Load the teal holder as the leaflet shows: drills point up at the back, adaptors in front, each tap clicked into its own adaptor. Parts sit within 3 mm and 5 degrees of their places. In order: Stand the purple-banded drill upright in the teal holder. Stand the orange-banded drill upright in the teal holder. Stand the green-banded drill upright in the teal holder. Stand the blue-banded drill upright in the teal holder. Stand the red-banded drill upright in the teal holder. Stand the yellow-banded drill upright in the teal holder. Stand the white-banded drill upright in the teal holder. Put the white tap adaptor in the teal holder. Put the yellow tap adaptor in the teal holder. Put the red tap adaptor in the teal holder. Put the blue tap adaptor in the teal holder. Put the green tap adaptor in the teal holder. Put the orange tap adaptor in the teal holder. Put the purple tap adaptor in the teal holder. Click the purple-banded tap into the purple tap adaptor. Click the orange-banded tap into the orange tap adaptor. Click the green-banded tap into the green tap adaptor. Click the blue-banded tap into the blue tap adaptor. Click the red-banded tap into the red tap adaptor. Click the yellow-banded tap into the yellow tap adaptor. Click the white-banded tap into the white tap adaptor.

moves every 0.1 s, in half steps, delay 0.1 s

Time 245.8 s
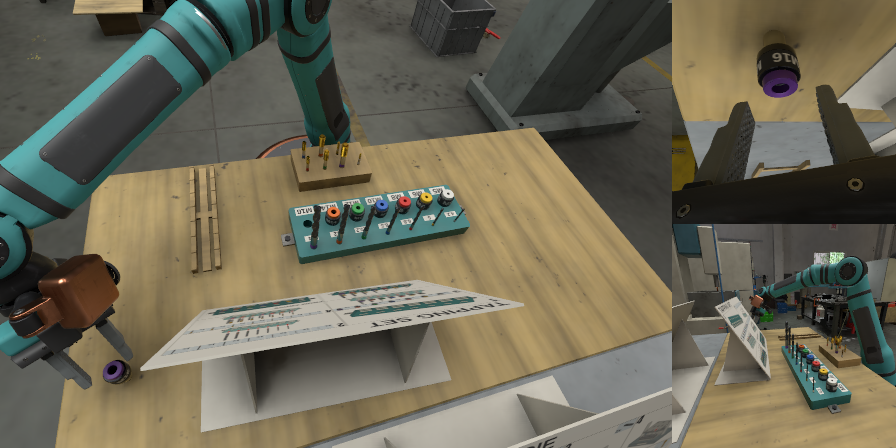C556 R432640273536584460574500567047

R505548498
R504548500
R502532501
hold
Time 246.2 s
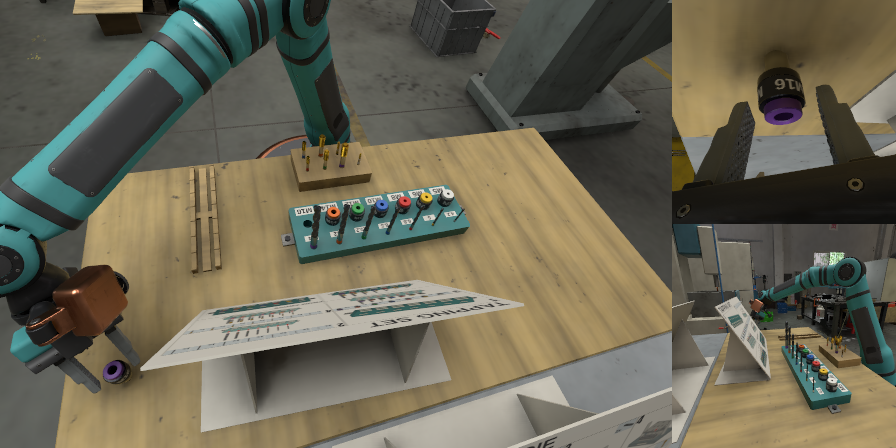C556 R433647272536584460574500567047

hold
R501500503500500500460
R501498503500500500460
R501498503500500500463
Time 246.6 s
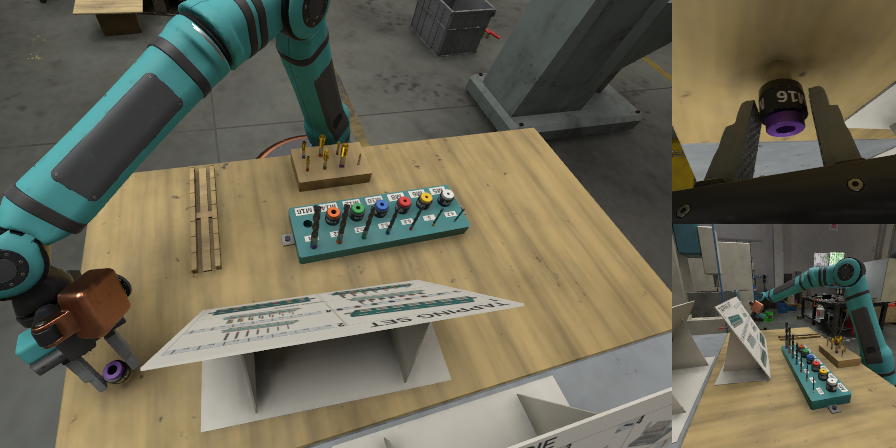C556 R433649272536584460574500567031

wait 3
R501478503
R502456505
R508424512502500501500
R518404528503500503500
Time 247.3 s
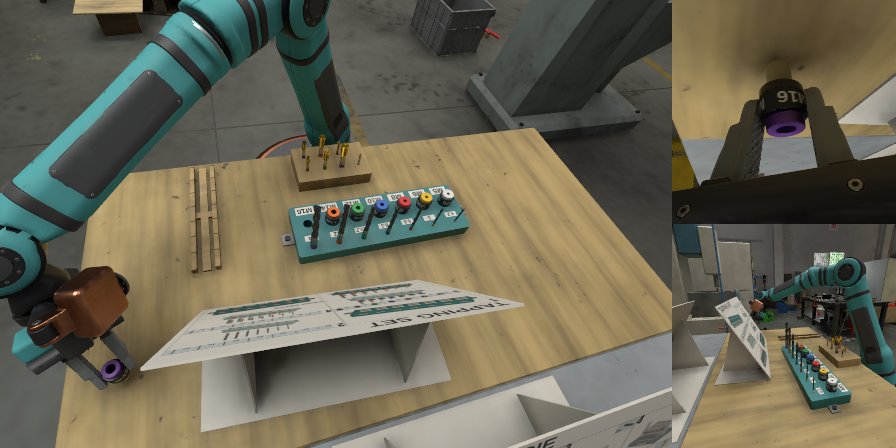C556 R433646272537584460574500567031

R537402554506500507500
R556414580508500508500
R573438604510500511500
R582458615512500512500
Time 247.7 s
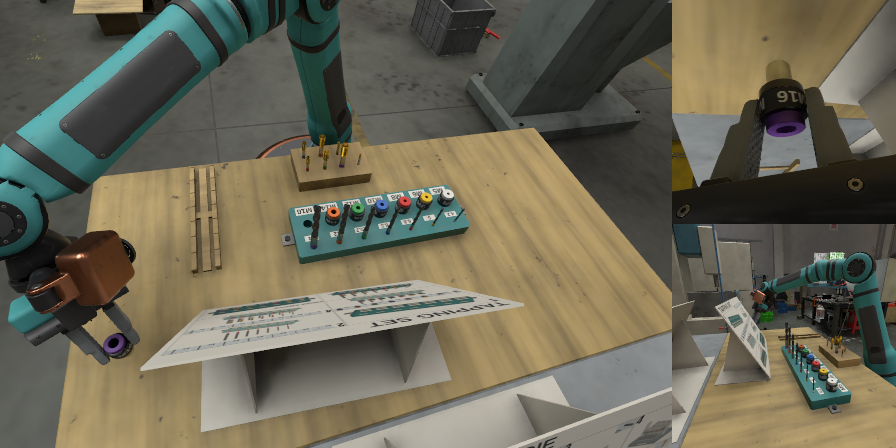C556 R438632280534586462574500567031

R585478621514500512500
R587490624517498513500
R589498624515498512500
R590502624515500512500
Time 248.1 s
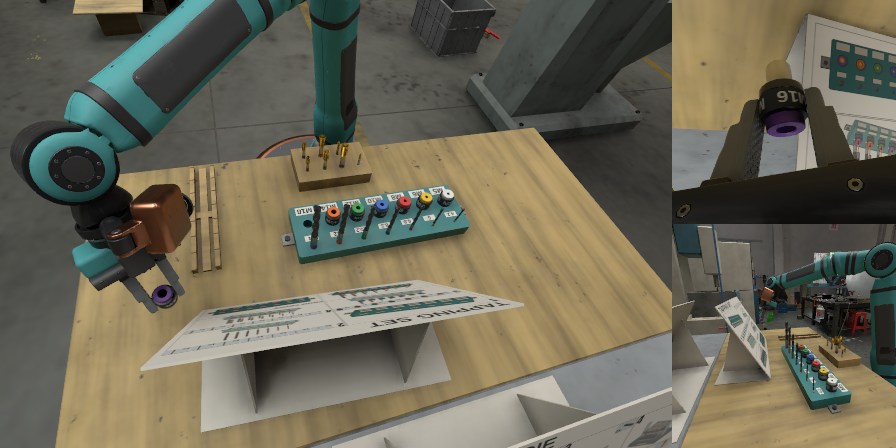C556 R451629298528591469574500567031

R592504623511500510500
R595504621508500507500
R598504617
R600506615
